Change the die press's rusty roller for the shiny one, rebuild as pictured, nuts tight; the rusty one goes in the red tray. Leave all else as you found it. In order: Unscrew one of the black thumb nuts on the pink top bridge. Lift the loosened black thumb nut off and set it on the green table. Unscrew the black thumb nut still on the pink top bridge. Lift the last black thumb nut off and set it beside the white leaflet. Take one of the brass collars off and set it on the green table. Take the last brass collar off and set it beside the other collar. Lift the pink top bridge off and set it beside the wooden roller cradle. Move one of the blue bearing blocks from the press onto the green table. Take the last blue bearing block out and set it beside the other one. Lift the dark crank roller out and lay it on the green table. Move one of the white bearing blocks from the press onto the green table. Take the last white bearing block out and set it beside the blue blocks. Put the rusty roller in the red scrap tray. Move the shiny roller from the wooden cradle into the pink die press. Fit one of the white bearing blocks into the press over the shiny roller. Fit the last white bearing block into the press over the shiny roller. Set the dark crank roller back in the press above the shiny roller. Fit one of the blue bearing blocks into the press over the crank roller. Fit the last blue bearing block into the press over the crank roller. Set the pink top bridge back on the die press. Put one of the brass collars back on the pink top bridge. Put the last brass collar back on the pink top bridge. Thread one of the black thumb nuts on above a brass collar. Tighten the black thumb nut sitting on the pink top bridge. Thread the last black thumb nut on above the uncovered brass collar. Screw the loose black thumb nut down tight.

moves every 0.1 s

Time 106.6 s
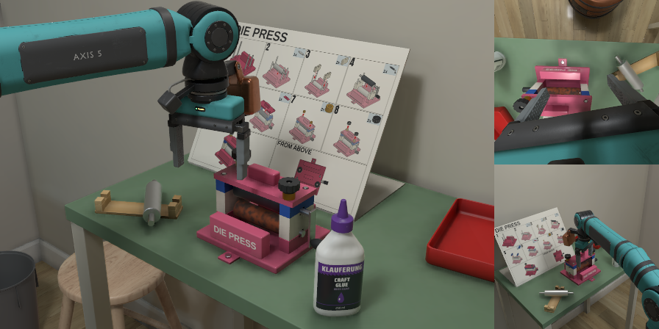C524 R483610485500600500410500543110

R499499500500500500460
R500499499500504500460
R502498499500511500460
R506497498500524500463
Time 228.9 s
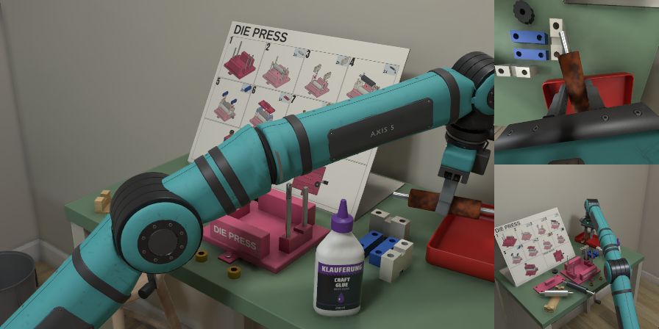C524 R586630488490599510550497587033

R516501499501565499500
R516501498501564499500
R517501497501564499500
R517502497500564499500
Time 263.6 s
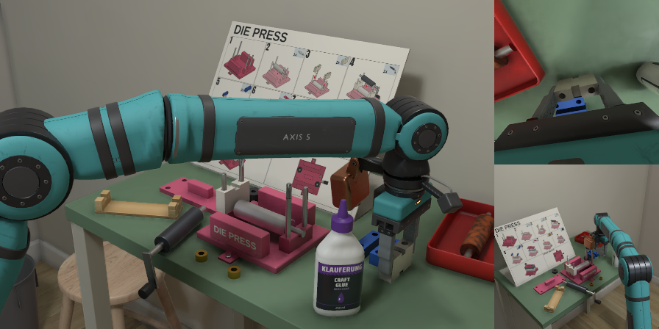C524 R561642465500600500435500424068

R497477501
R493462502
R485449505
R476442509
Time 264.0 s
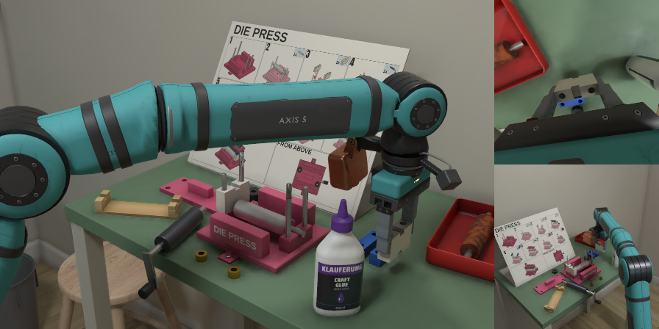C524 R558631466500600500435500424068

R466441513
R458445516
R452451518
R447456521
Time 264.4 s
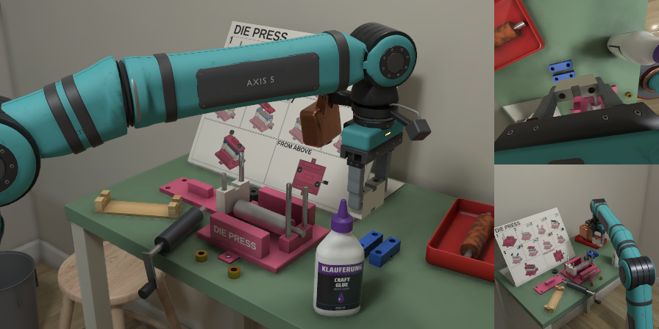C524 R546614471500600500435500424068

R444463522
R442469523
R445476521
R452484518
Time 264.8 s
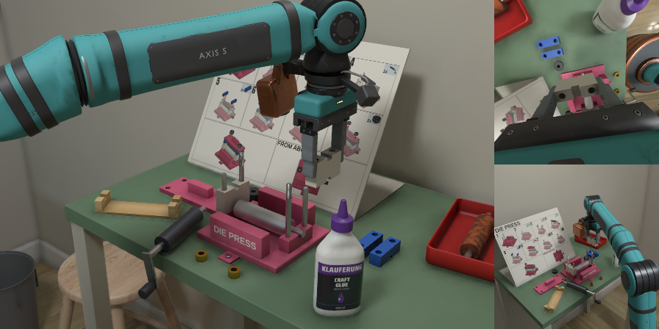C524 R528605478500600500435500424068

R464493514
R476500509
R486503505
hold
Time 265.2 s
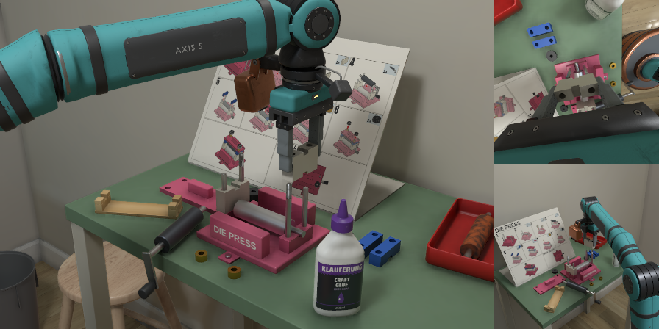C524 R521605481500600500435500424068

hold
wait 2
R498499500
R498500500
R498502500
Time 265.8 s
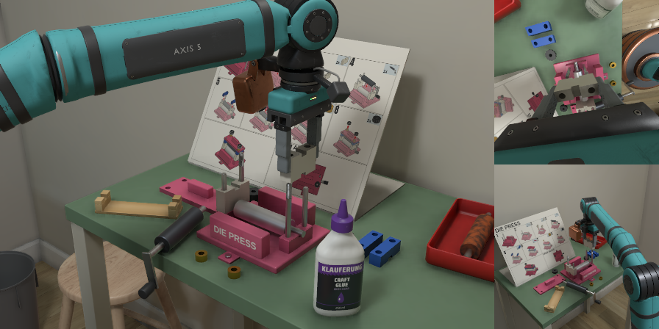C524 R520605482500600500435500424068

R499504500
R499506499
R499506499
R499506499
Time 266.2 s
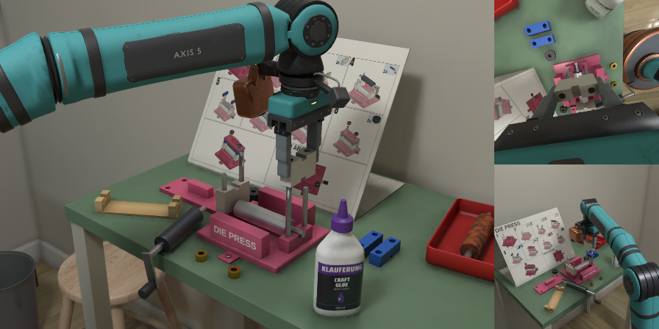C524 R520607482500600500435500424068

R498506500
R498506500
R498506500
R499506499
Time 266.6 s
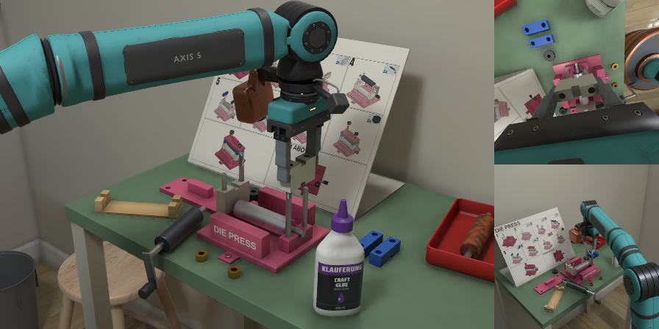C524 R520610482500600500435500424068

R499506499
R499506499
R498506500
R498506500
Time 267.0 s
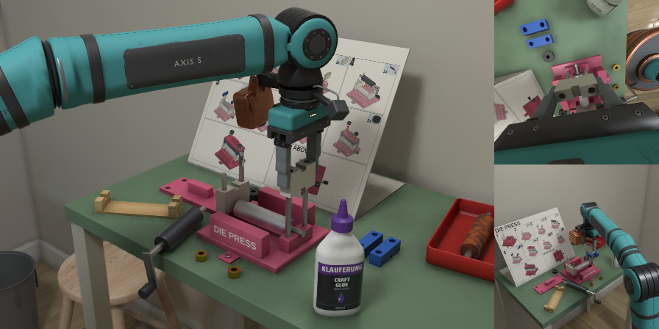C524 R520612482500600500435500424068

R498506500
R499506499
R499506499
R499506499
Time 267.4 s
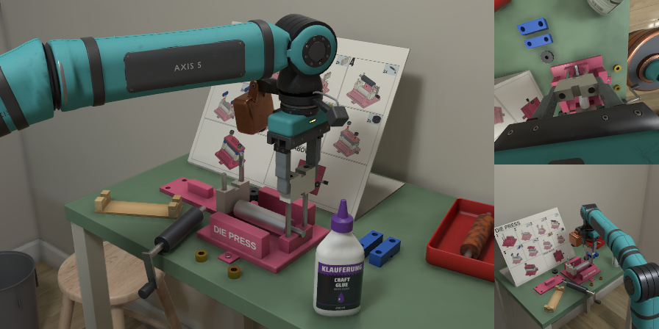C524 R520615482500600500435500424068

R499506500
R498505500
R498505500
R498506499
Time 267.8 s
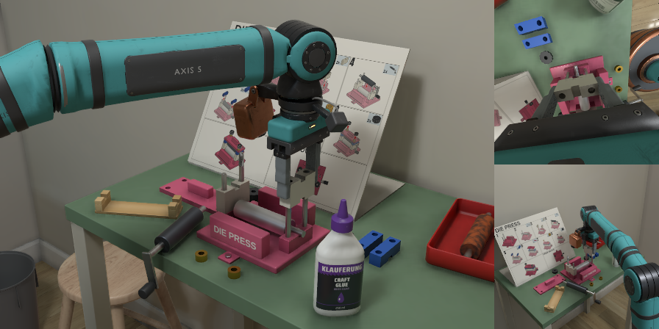C524 R520617482500600500435500424068

R499506499
R499506499
R499506500
R498506500
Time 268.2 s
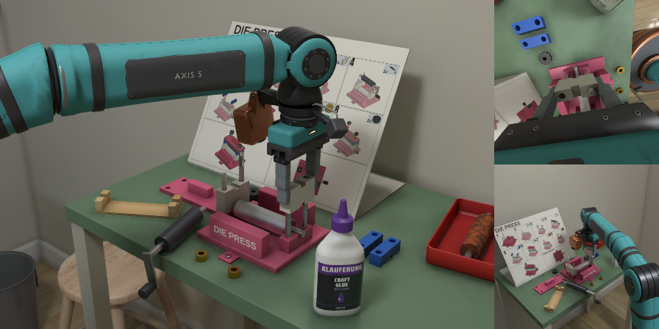C524 R520619482500600500435500424068

R498506500
R499506499
R499506499
R499506499
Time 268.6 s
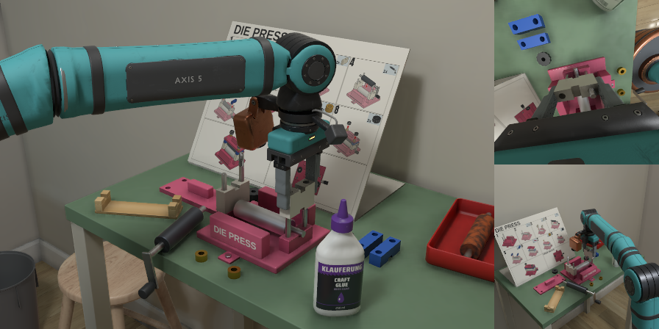C524 R520622482500600500435500424068

R498506500
R498506500
R499506500
R499506499
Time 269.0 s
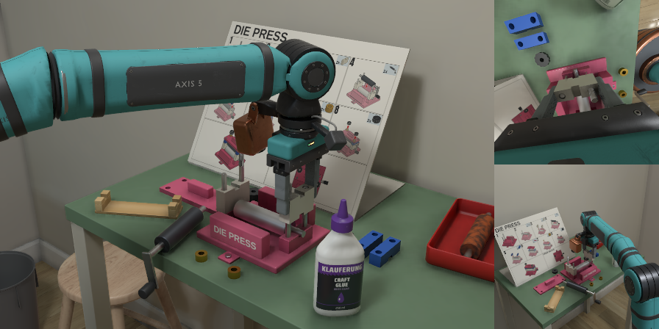C524 R520624482500600500435500424068

R499506499
R498506499
R498505500
R499506500
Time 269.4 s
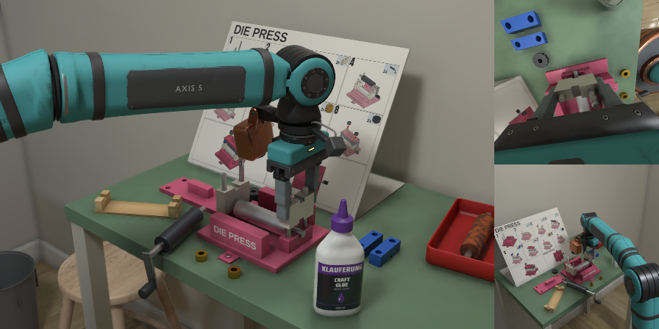C524 R520627482500600500435500424068

R499506500
R499506500
R499506499
R498505499
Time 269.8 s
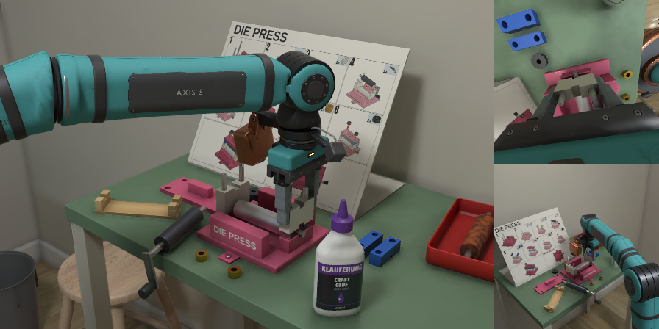C524 R520629482500600500435500424068

R498506499
R498506500
R499506500
R499505500
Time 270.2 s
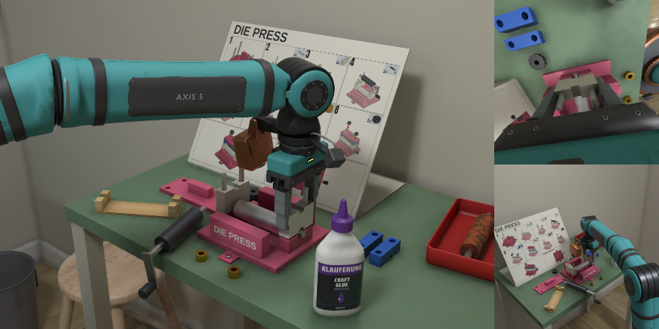C524 R520631482500600500435500424068

hold
hold
hold
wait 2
R499499499500500500513
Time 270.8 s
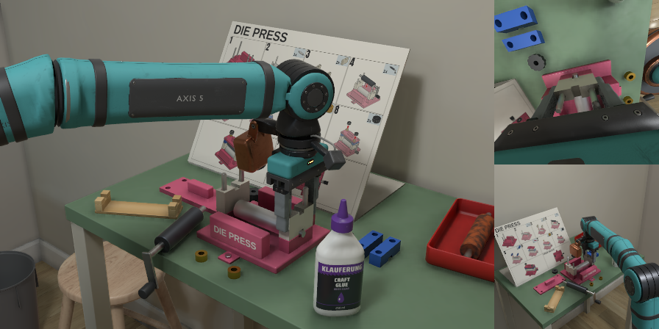C524 R520632482500600500435500424068

hold
hold
hold
R499495500
R499489500
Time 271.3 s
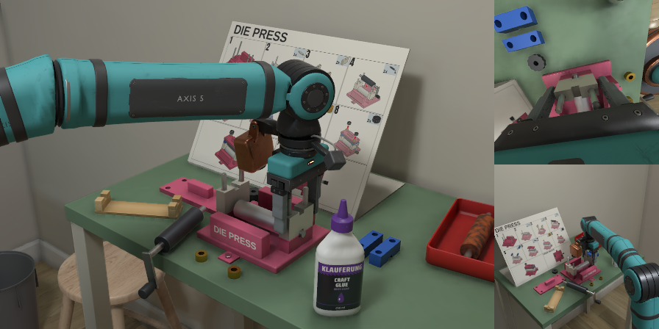C524 R520632481500600500435500424081

R498478500500501500500
R497463500500503500500
R493451500500509500500
R487442502500518499500
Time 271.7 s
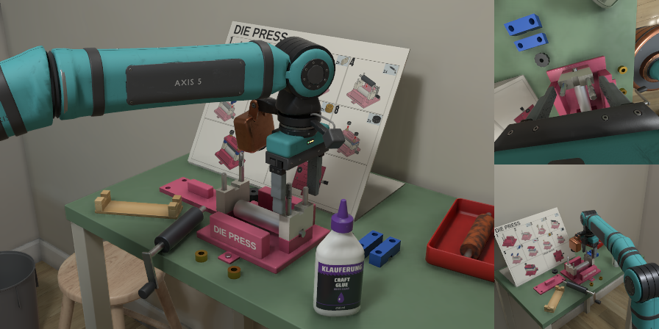C524 R520621482500600500431500428081

R476446504500527499500
R462457506500532500500
R450475508500534500465
R442494509500536500500
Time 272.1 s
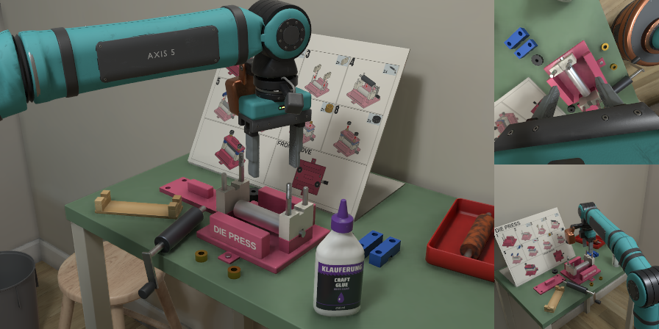C524 R508608484500600500411500455058

R438510510500537500500
R438522510501538500500
R440530510501538500500
R442535509501538500500
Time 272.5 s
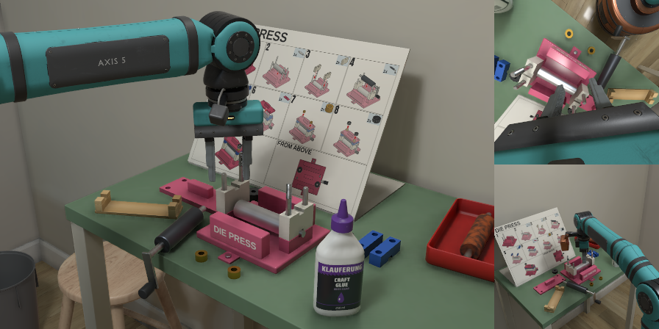C524 R489615487500600500400500495046

R444538509500537500500
R447541509500537500500
R453539508500532500500
R460535507501525500500
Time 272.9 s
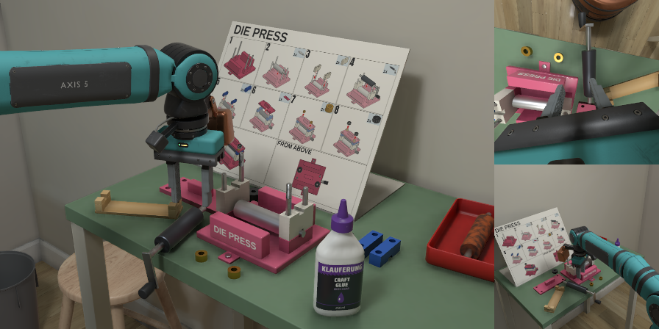C524 R473628490500600499406500533046

R470528504501516500500
R480520502
R489513501500504500500
hold
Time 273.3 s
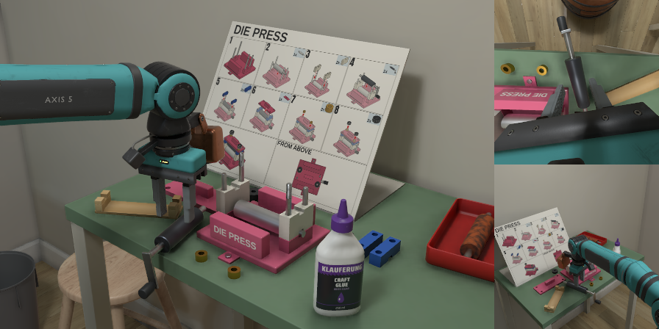C524 R467635491500600500410500543046

hold
hold
hold
R498502499
R498505499
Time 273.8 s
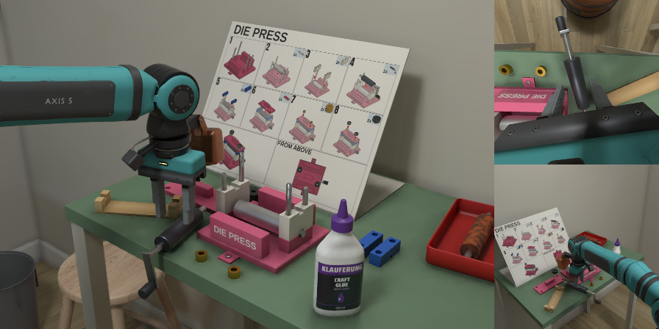C524 R467636491500600500410500543046

R498508499
R499510499
R499515500
R499520500
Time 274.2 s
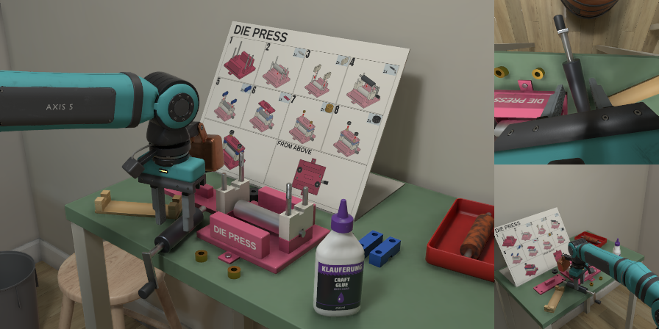C524 R466640491500600500410500543046

R499519500
R499515499
R499508499
hold
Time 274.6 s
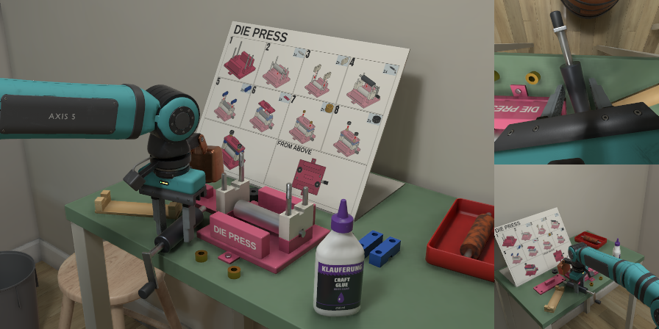C524 R466645491500600500410500543046

hold
hold
hold
R499499499500500500478
hold
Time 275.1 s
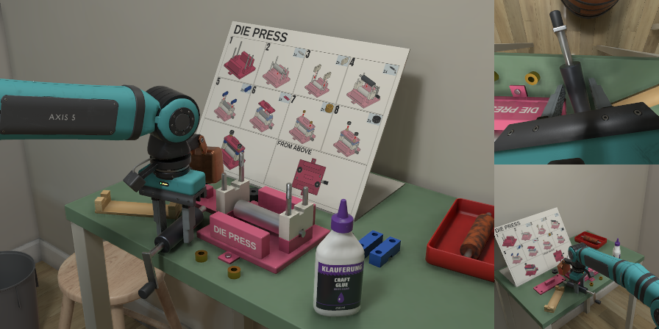C524 R466645491500600500410500543036

hold
hold
R499495500
R499489500
R499476500
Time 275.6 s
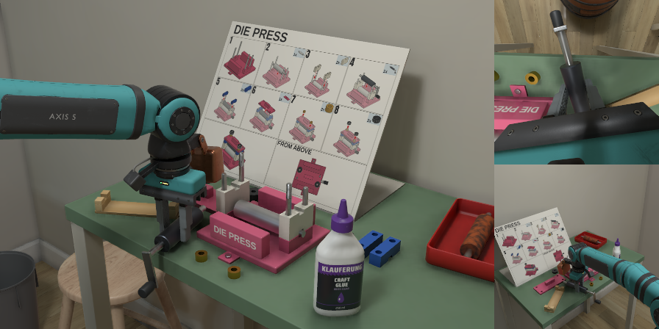C524 R466644491500600499410500543033

R500459499500499500500
R505445499501493500500
R515434499501482500500
R527432500501470500500
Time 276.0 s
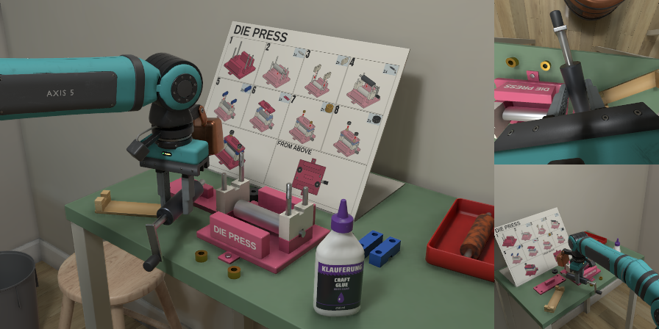C524 R469628490500600500406500534033

R537434500500461499500
R544439500500457499500
R549443499500456500500
R553449500500456500500
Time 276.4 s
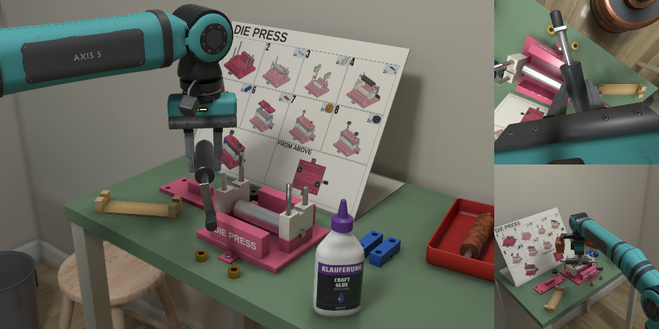C524 R483610491500600500401500487033

R559456499500456500500
R559471500500457500500
R557488499500460500500
R547511500500464500500
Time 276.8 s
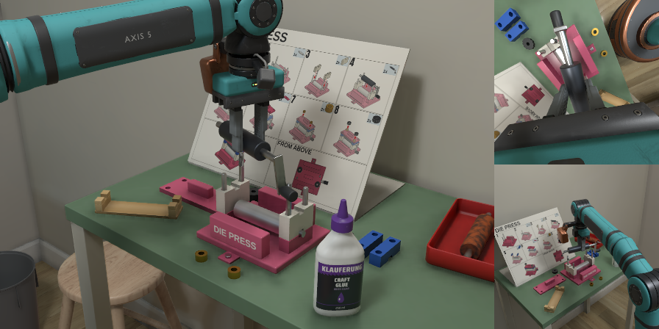C524 R502602491499600500417500444033

R534534499500468499500
R520546499500475499500
R508547499
R502537499
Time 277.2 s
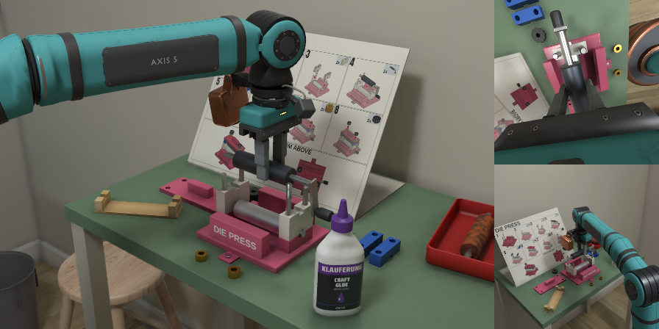C524 R509616491500600500435500424033

R498525500
R498514500
hold
R499500499500500500500
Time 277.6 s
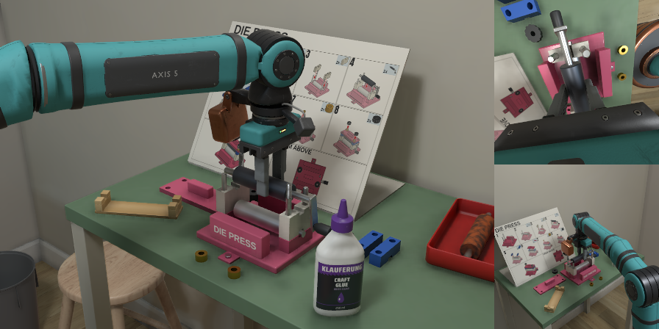C524 R509622491500600500435500424033

hold
hold
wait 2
R498497499
R499499499
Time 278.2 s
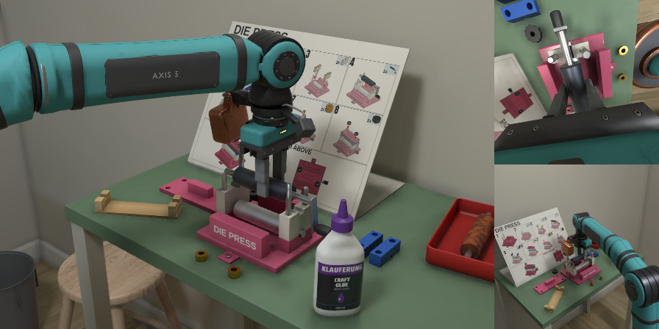C524 R509622491500600500435500424033

R499501499
R499502499
R499503499
R498503499
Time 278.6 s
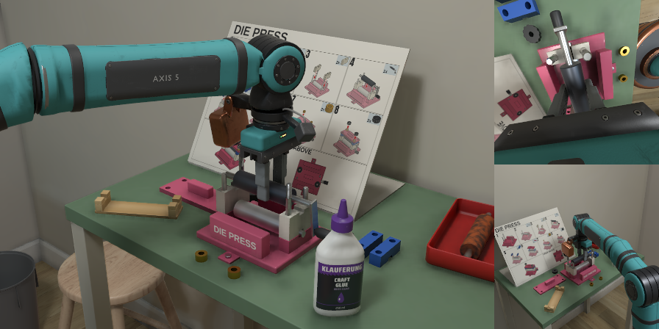C524 R509624491500600500435500424033

R498503500
R498503500
R499503500
R499503500
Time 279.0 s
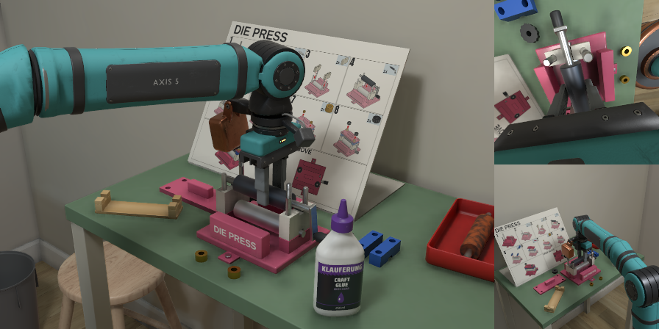C524 R509627491500600500435500424033

R499503499
R499503499
R498501499
hold
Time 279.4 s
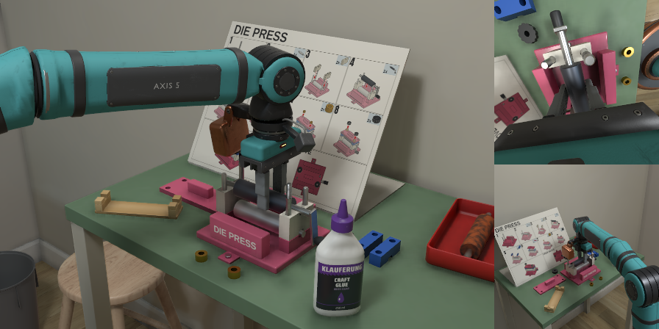C524 R509628491500600500435500424033

hold
R499500500500500500513
hold
hold
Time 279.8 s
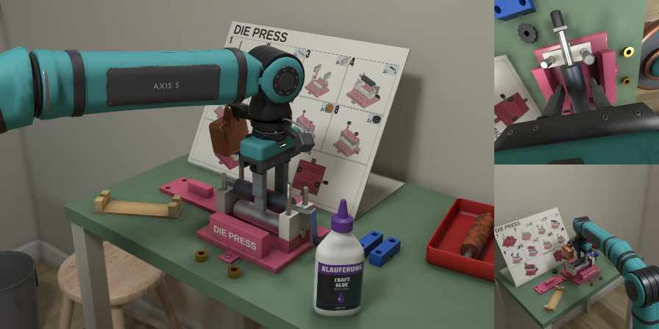C524 R509629491500600500435500424046

hold
R499498500
R498491499
R499482499
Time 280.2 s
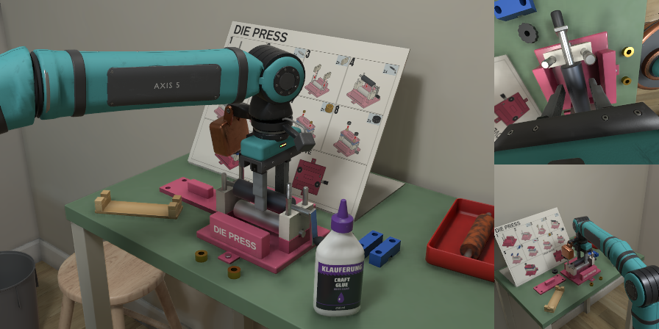C524 R509628491500600500435500424046

R500466499
R505453498
R518447494
R533451489500500500536
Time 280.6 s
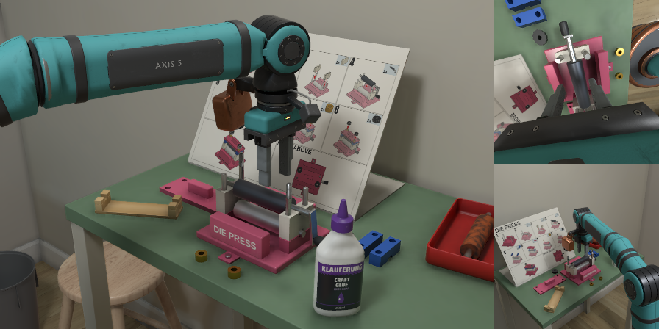C524 R512614490500600500435500424046

R550467484
R561484481
R566502479
R566515479
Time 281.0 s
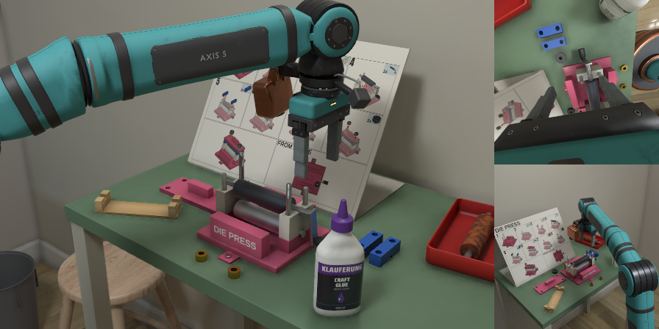C524 R531609485500600500435500424082

R563527480
R559535480
R553544483
R546550485
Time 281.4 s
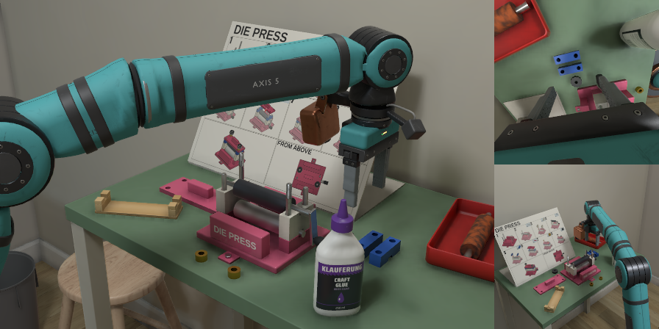C524 R550621479499600500435500424082

R534552489
R523549492
R512538495
R505526497
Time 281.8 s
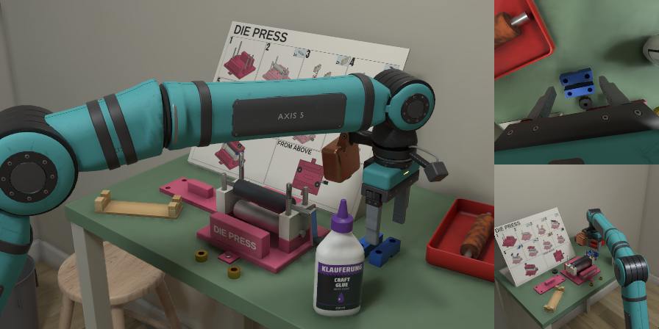C524 R558636477500600500435500424082

R501514498
hold
hold
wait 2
R499501500
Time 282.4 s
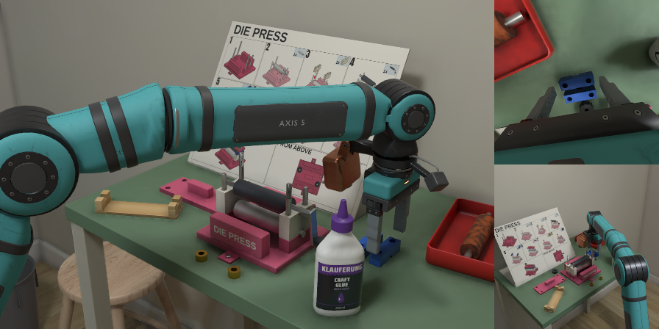C524 R558639476500600500435500424082

R499505500
R499510500
R498515500
R498517500
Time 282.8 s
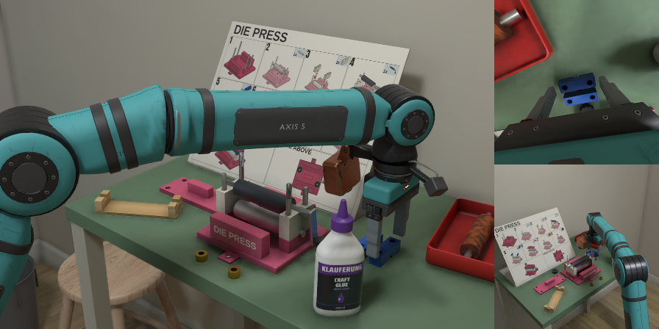C524 R559642476500600500435500424082

R498516499
R499511499
hold
hold
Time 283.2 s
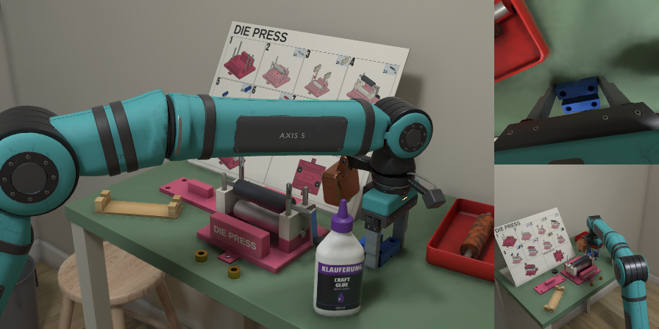C524 R558646476500600500435500424082

hold
hold
R498498500500500500479
hold
hold
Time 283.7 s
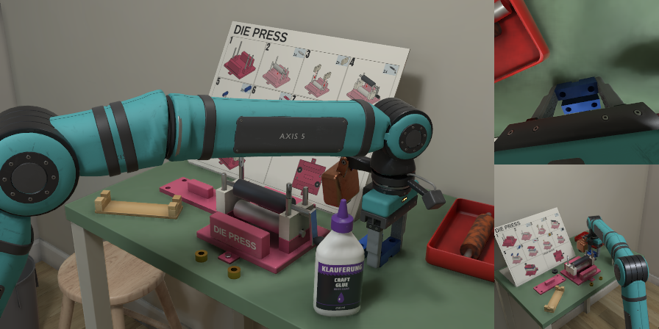C524 R558647476500600500435500424069

hold
R499495499
R499490499
R497478500500500500490
R494465500
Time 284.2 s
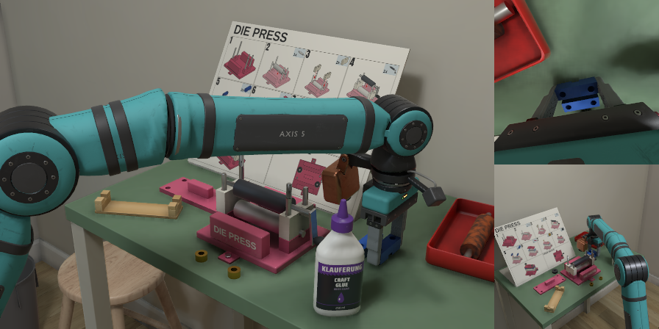C524 R558644476500600500435500424068

R488452501
R480445502
R471443504
R462445505
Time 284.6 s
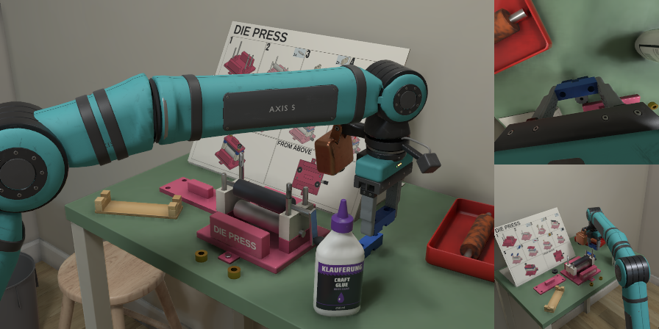C524 R554629477500600500435500424068

R455449506
R449454507
R446460507
R443467508
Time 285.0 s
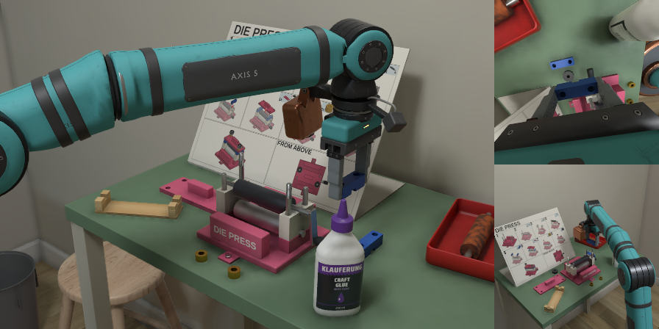C524 R539614479500600500435500424068

R446475507
R453484506
R464492504
R476500503
